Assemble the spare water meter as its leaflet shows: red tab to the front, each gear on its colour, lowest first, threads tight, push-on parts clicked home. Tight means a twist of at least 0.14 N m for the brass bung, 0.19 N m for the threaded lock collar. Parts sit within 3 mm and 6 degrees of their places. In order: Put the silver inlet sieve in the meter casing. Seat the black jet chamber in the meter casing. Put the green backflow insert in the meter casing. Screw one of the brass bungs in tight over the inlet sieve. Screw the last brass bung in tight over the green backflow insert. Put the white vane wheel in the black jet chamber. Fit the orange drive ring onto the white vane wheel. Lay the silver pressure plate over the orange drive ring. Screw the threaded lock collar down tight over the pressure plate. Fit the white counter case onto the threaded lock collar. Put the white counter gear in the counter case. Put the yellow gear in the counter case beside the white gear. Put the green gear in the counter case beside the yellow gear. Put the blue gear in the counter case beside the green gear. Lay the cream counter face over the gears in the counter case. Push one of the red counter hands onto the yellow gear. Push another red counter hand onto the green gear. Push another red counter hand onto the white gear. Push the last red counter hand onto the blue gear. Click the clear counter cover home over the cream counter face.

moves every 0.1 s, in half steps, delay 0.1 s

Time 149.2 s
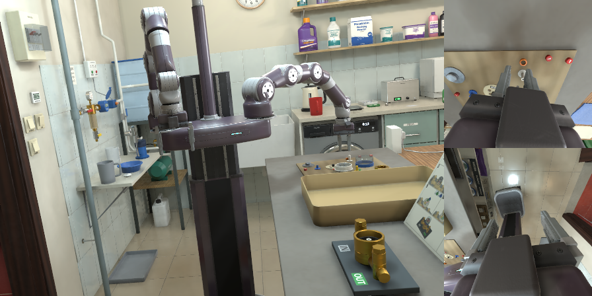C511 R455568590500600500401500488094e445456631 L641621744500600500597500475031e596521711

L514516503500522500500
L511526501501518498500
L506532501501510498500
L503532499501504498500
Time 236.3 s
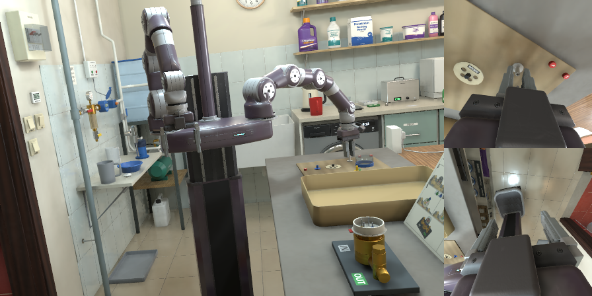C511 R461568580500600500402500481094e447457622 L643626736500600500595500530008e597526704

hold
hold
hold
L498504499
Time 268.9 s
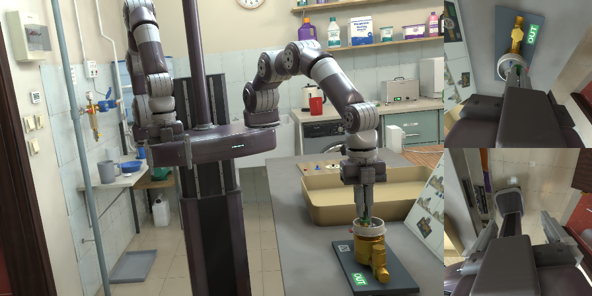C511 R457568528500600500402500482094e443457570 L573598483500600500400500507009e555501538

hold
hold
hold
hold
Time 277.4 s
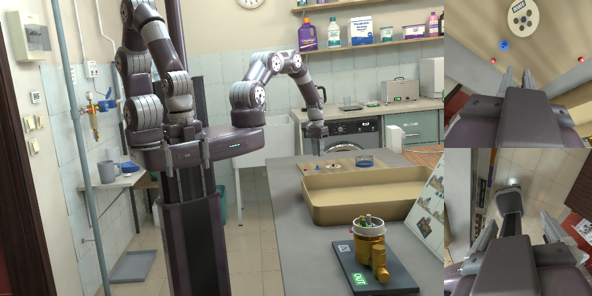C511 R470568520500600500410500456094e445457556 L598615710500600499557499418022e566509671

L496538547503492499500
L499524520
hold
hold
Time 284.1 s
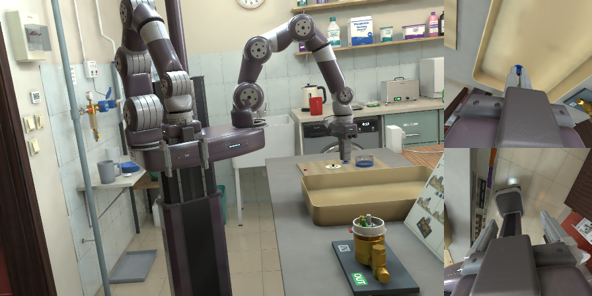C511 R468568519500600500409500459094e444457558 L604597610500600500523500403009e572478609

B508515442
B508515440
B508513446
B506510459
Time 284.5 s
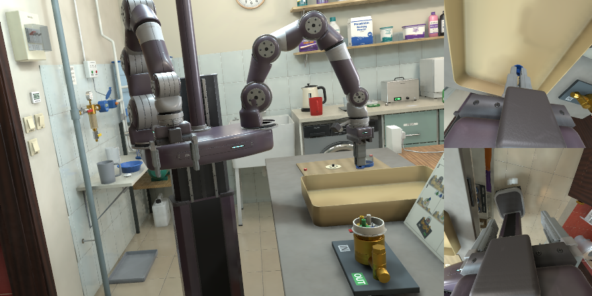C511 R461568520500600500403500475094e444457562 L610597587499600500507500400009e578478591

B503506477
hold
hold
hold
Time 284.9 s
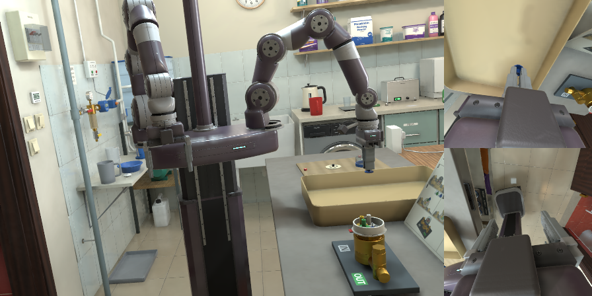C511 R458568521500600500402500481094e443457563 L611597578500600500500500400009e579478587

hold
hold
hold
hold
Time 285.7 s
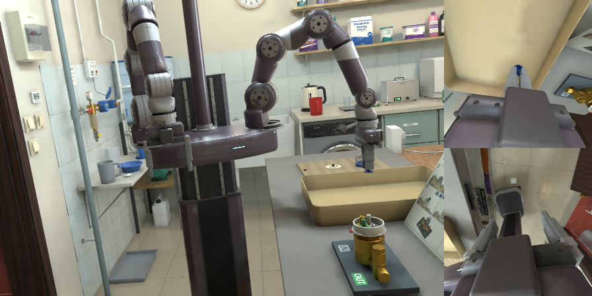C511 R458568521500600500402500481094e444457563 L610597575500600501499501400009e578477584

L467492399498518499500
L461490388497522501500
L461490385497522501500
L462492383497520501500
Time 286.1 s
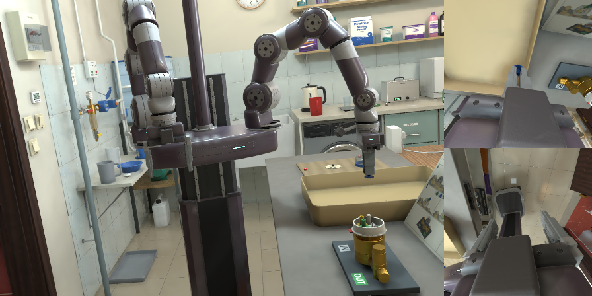C511 R458568521500600500402500481094e444457563 L603596554500600501485501401009e572477571

L462492383497518501500
L462490383497516501500
L460490382497514501500
L460490382497512501500
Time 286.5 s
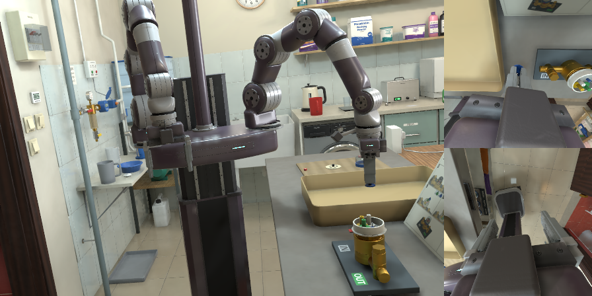C511 R458568521500600500402500481094e444457563 L594594528500600501473501404009e566480557

L460492382497510501500
L462492383497508501500
L462492381496506500500
L462496386496506500500
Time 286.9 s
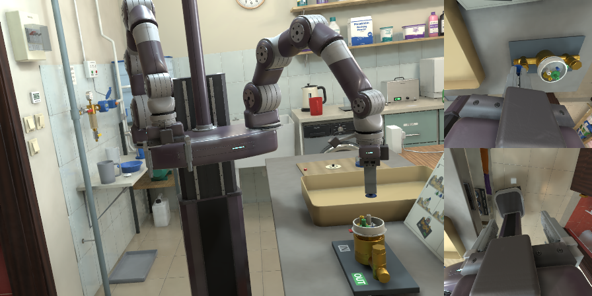C511 R458568521500600500402500481094e444457563 L586593503500600501466501406009e561487544

L465504394
L474518424497504501500
L485528454
L494520481
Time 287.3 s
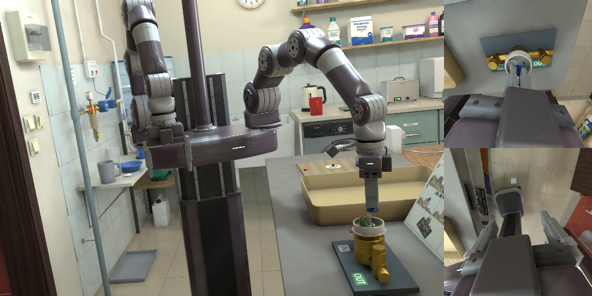C511 R458568521500600500402500481094e443457564 L579596484500600501463501407009e558497535

L498506495
hold
hold
hold
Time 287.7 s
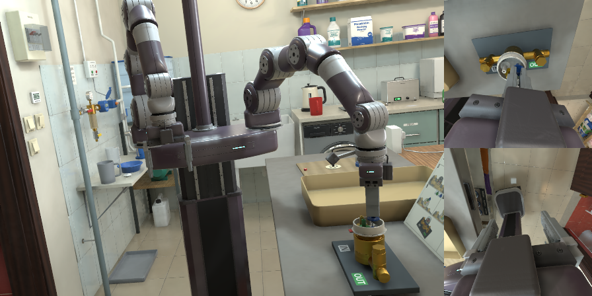C511 R458568521500600500402500481094e443457564 L579598482500600500463500407009e558498534

L496504503
L494508503
L495508504
L498506504
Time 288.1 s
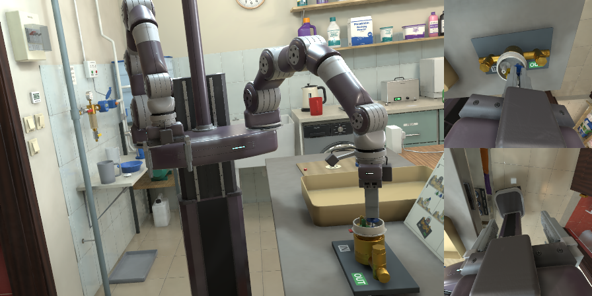C511 R458568521500600500402500481094e444457564 L578599482500600500463500407009e557499534

L499506502
L499504502
L499502502
hold
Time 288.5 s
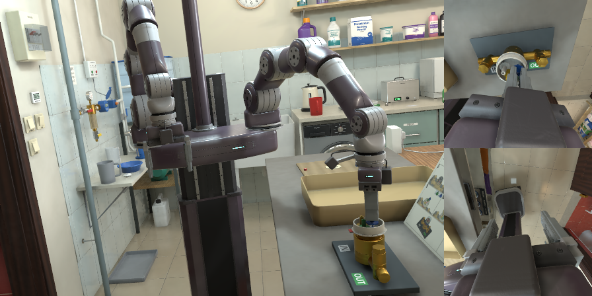C511 R458568521500600500402500481094e444457564 L578601482500600500463500407009e558500534

hold
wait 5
L498502504
L500508504
L499508502
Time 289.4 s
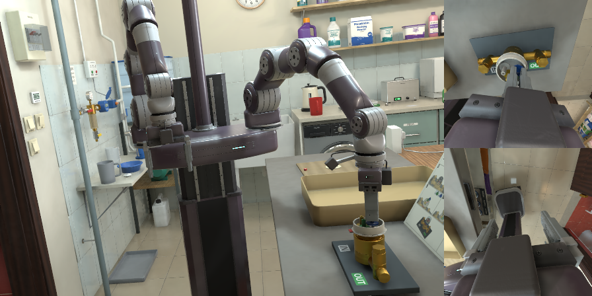C511 R458568521500600500402500481094e444457564 L578601482500600500463500407009e558500534

L499506502500500500510
L499502502500500500506
hold
hold
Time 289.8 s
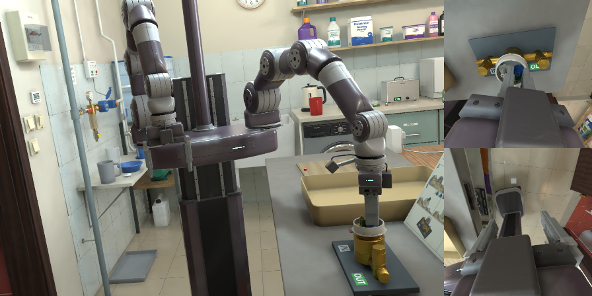C511 R458568521500600500402500481094e444457564 L578603482500600500463500407015e558501533

hold
hold
L500476504
L503454515
L515458549
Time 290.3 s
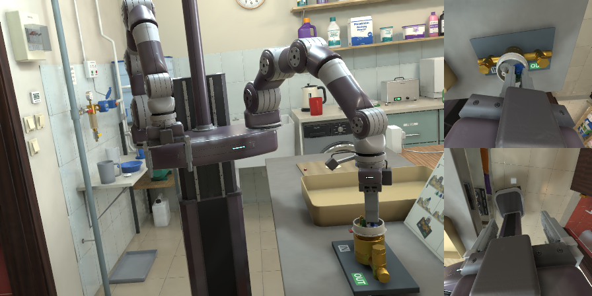C511 R458568521500600500402500481094e444457564 L579598483500600500463500407015e558497535

L529476587500500500507
L539488608500502500500
L541498616503504499500
L542502619
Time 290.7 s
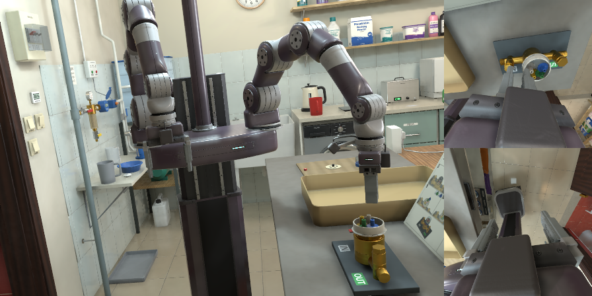C511 R458568521500600500402500481094e444457563 L586595504500600499462499408022e562487546

L543502617
L541502616
L540502618500498500500
L542500619501494498500
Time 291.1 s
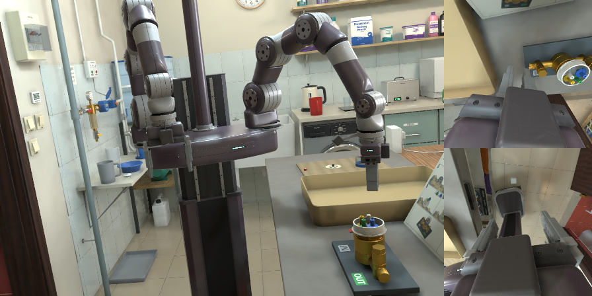C511 R458568521500600500402500481094e444457563 L596596529500600499462499408022e569481560

L542500619503492499500
L540502618503492499500
L541502616503490499500
L539502615503488499500
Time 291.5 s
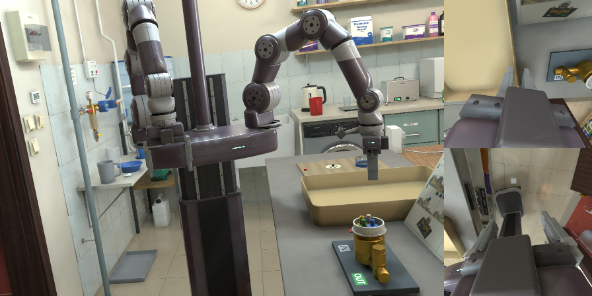C511 R458568521500600500402500481094e444457563 L606596554500600499468499405022e575479573

L539500608503486499500
L531500588503484499500
L521500563503484499500
L510500532503490499500
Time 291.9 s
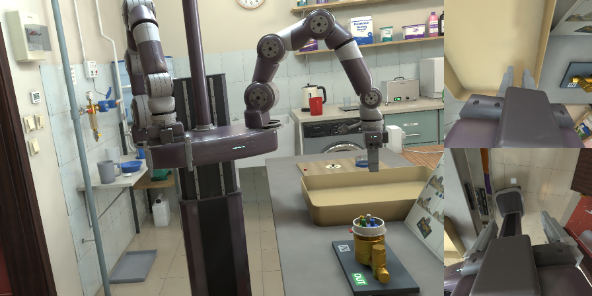C511 R458568521500600500402500481094e444457563 L613597572500600499478499402022e580478584

L503498511
L499498502
hold
hold
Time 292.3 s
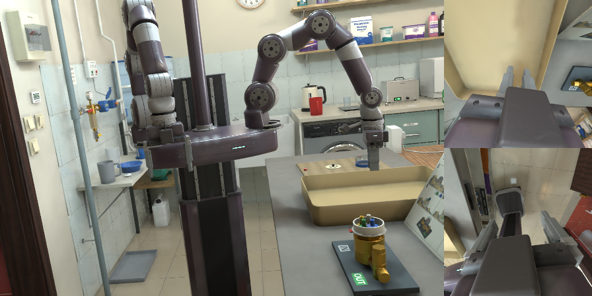C511 R458568521500600500402500481094e444457563 L614597574500600500480500402022e580479584

hold
B498499504
B493497518
B487495536
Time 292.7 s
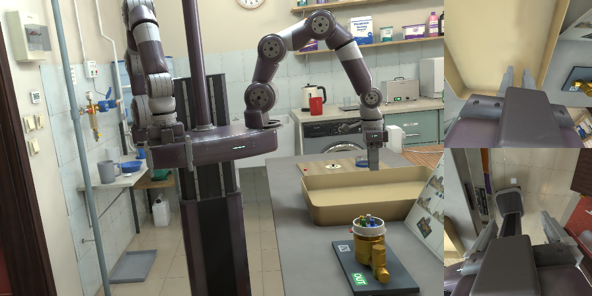C511 R459568521500600500402500479094e444457564 L614597577500600501482501402022e580479588

B482492550
B479491558
B478490559
B480491553
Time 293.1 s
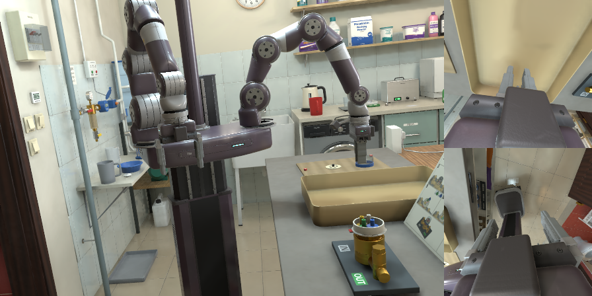C511 R467568527500600500407500463094e445457566 L610597608500600500498500400022e575478612

B485494541
B492497524
hold
hold
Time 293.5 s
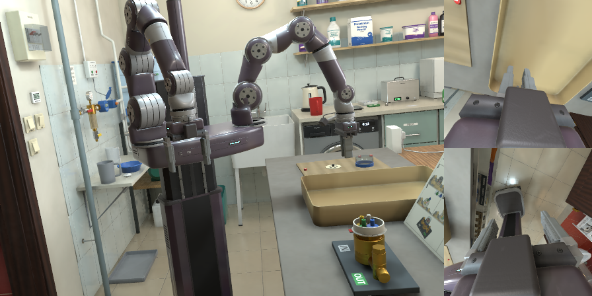C511 R471568530500600500410500456094e446457567 L607597622500600500506500400022e572479623

hold
hold
hold
hold
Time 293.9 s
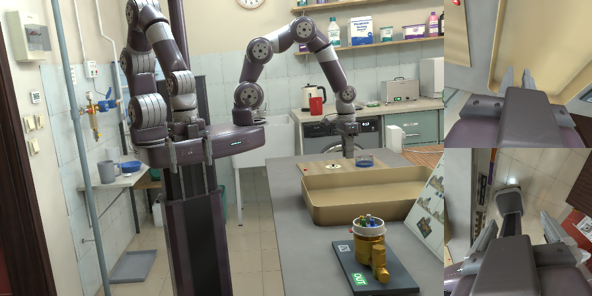C511 R471568529500600500410500456094e446457566 L607597621500600500506500400022e572479623

hold
hold
L501504525500498500500
L504508558500496500500
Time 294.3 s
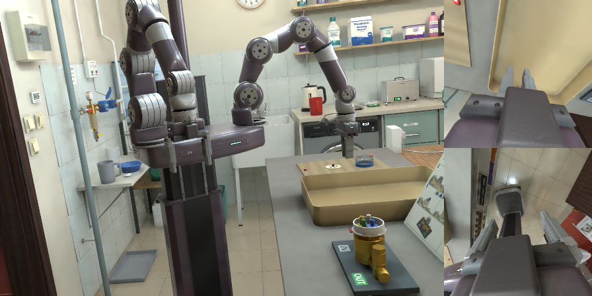C511 R471568529500600500410500456094e446457567 L608597623500600500507500400022e573479624

L507514591500492500500
L509520617500490500500
L510522629501488498500
L511522632503490499500
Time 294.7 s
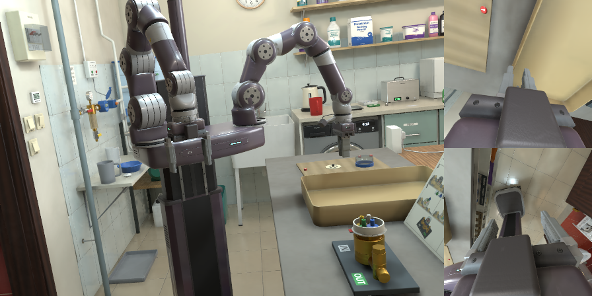C511 R471568530500600500410500456094e446457566 L610602646500600499514499401022e575484638

L511522634503492499500
L510522633503494499500
L510522633503496499500
L512522633
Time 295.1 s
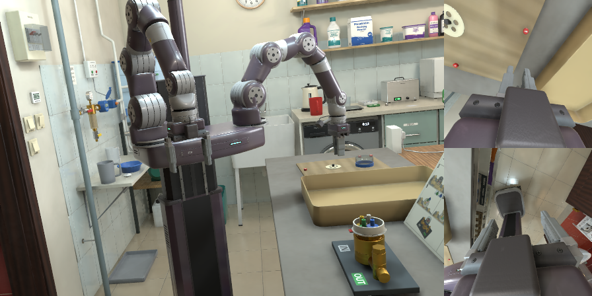C511 R471568530500600500410500456094e446457566 L613607675499600499518499402022e577493656

L512522633
L510522633503502499500
L511526632503504499500
L511530623504506497500
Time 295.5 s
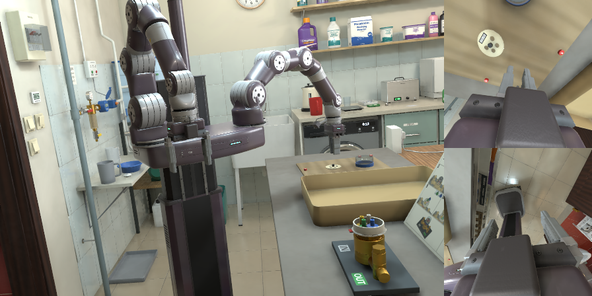C511 R471568530500600500410500456094e446457566 L616613704499600499517499402022e577508671

L508538590504502497500
L505540552
L501526523
hold
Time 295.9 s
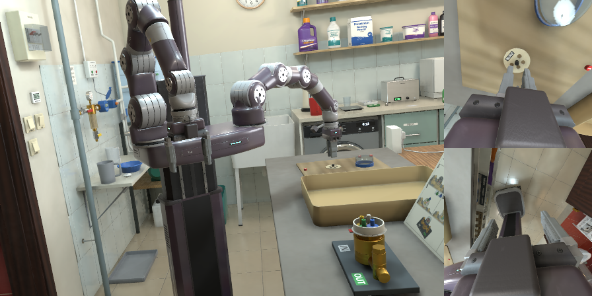C511 R471568530500600500410500456094e446457566 L618621717500600499516499401022e576522678

hold
hold
hold
hold
hold
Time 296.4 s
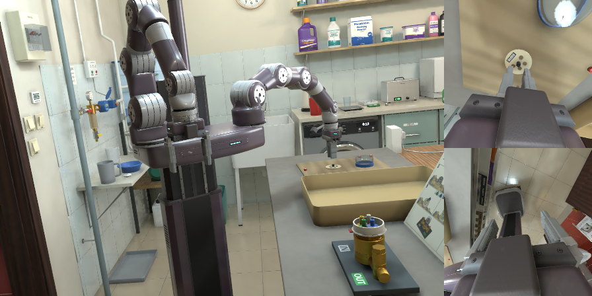C511 R471568530500600500410500456094e446457566 L618621717500600500516500401022e576522678

L499498497
L500498496
hold
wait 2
L498510499
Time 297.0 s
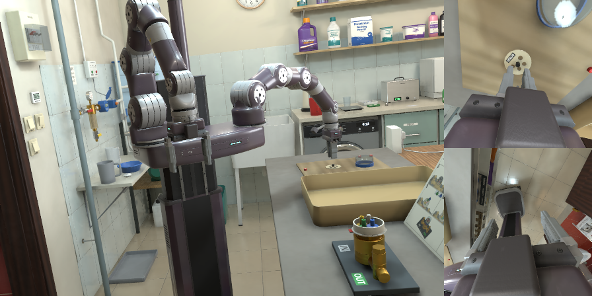C511 R471568530500600500410500456094e446457566 L618621717500600500516500401022e576522678

L500524500
L500532500
L499532497
L499524497
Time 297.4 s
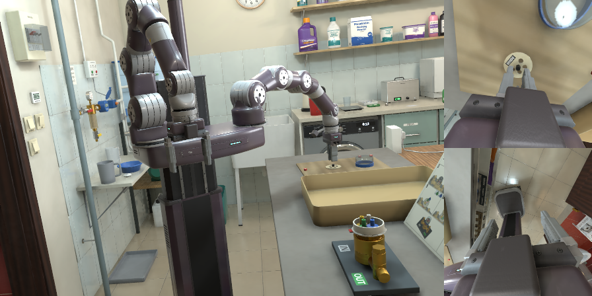C511 R471568530500600500410500456094e446457566 L618626717500600500516500401022e577528678

L499516497
L498506499
L498502499
hold
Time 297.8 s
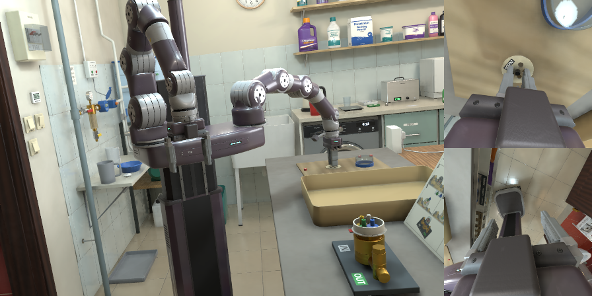C511 R471568530500600500410500456094e446457566 L618630717500600500516500401022e577531678

hold
L499498497500500500478
hold
L498498499
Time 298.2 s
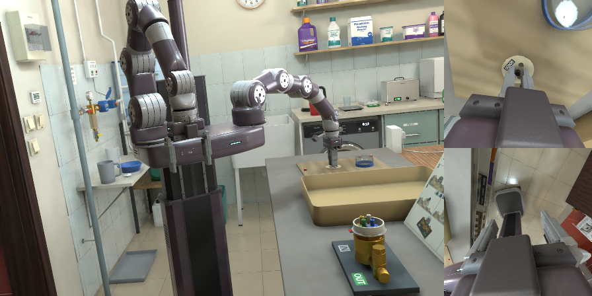C511 R471568530500600500410500456094e446457566 L618630717500600500516500401009e577531678

hold
hold
hold
L499472497
L497446494
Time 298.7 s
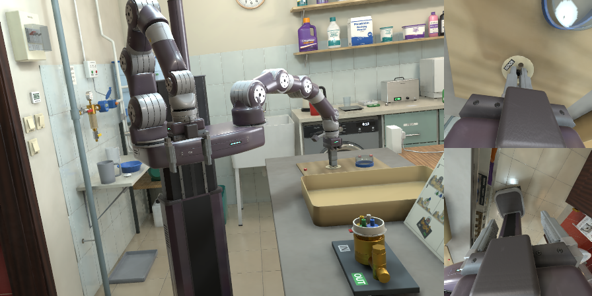C511 R471568530500600500410500456094e446457566 L618628717500600500516500401009e577529678

L494424472500502500500
L490418445
L489434413499506502500
L487460387499508502500
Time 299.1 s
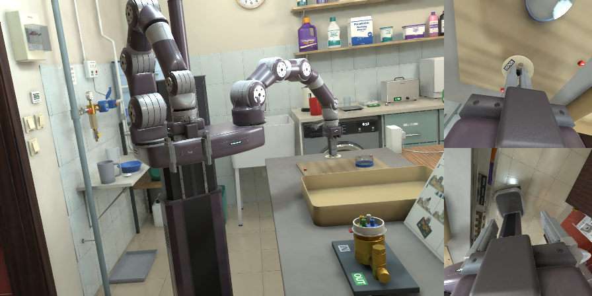C511 R471568530500600500410500456094e446457566 L617613707501600501514501401009e576508672

L483476376499510502500
L482478374497512501500
L482478374496512503500
L483478376496514503500
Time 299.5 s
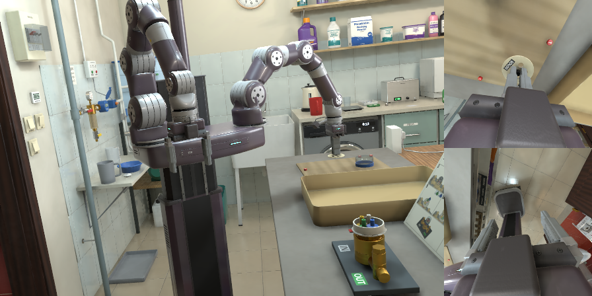C511 R471568530500600500410500456094e446457566 L613608680500600501506501400009e576494658

L483480376497518501500
L481480375497520501500
L481480375497520501500
L483478376497522501500
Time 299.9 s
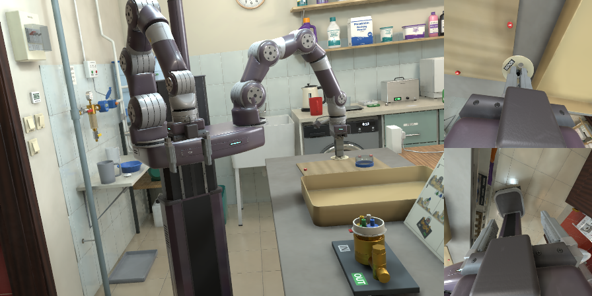C511 R471568530500600500410500456094e446457567 L610604654500600501492501400009e575486643

L483478376499526502500
L483478376499528502500
L481480380497530501500
L483482385497530501500
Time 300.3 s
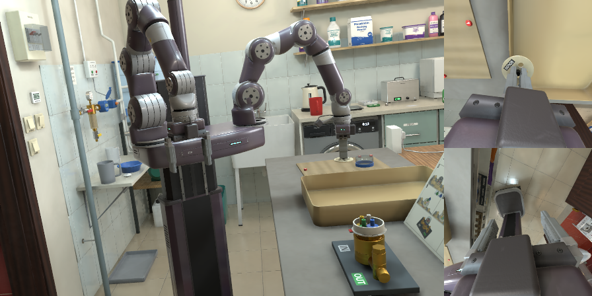C511 R471568529500600500410500456094e446457567 L606599628500600501472501404009e573480626

L485484407497526501500
L489488434497520501500
L493492465497512501500
hold
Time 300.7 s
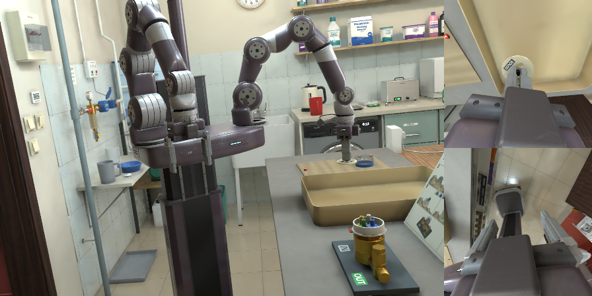C511 R471568529500600500410500456094e446457567 L604597613500600501458501409009e570478618

hold
hold
hold
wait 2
L497498501
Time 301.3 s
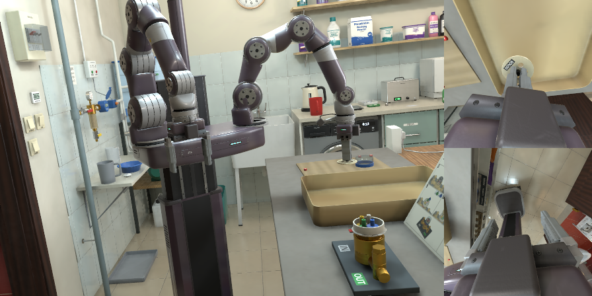C511 R471568529500600500410500456094e446457567 L604597613500600500458500409009e570478618

hold
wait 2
B504498500
B515492500
B528485500
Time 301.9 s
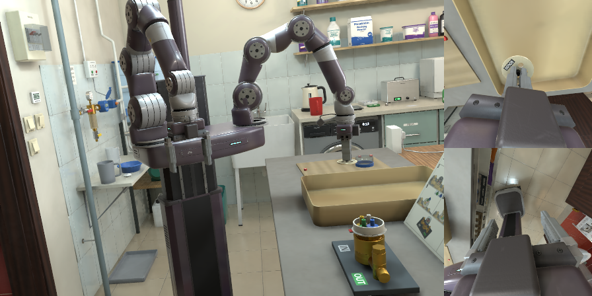C511 R471568528500600499410500456094e446457563 L604597611500600500458499409009e570478615

B538480499
L498500486 B542478499
B537480500
B525486500
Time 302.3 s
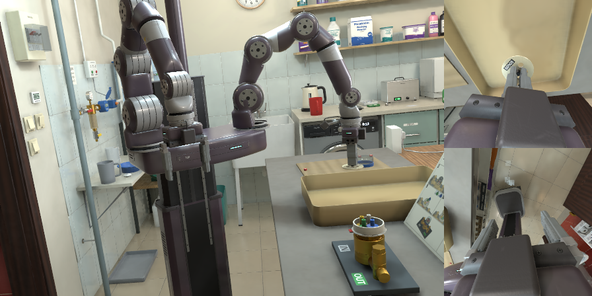C511 R470569506500600501410500456094e446457545 L603597589500600501458501409009e570478596

B511494500
hold
hold
hold
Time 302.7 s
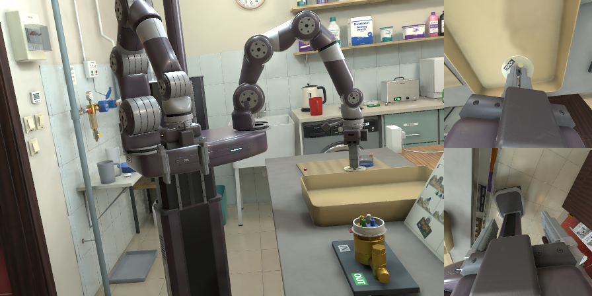C511 R470568506500600500410500456094e445457542 L603597589500600500458500409009e570478593

hold
hold
hold
hold
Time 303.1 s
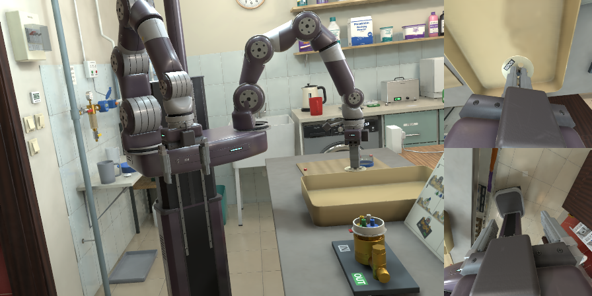C511 R470568504500600500410500456094e445457542 L603597587500600501458500409009e570478593

hold
hold
L492498476500506500500
L485496447500512500500
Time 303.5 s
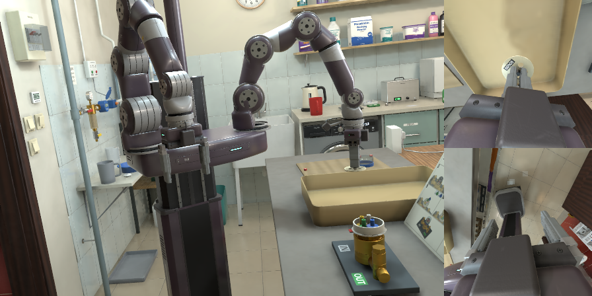C511 R470568505500600500410500456094e445457542 L603597586500600500456500410009e570478592

L478494416500520500500
L473492396498528499500
L469492382498532499500
L469492378497532501500
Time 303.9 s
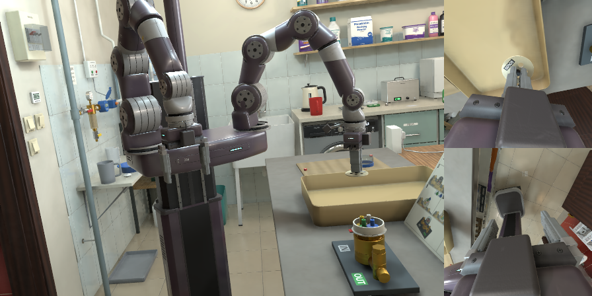C511 R470568505500600500410500456094e445457542 L597596565501600501440501420009e565477579

L469492378497530501500
L469492378497528501500
L467492377497526501500
L467490377497524501500
